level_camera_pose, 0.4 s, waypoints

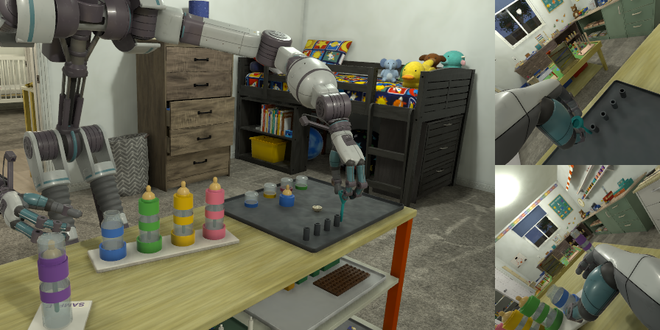R -394 413 942, 96 25 9, 9 1 -100, 72, tips 22 12 153, 29 105 154, 6 104 154. L 289 401 1200, 0 100 1, -42 -1 91, 26, tips 22 -34 152, 30 -80 154, 6 -81 154. Base. Camera 509, 1 27 96, 100 -4 0
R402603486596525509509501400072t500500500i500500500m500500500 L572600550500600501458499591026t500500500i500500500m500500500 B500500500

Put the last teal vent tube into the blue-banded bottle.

L567583547500600501460499591011t501485497i499509498m501506498
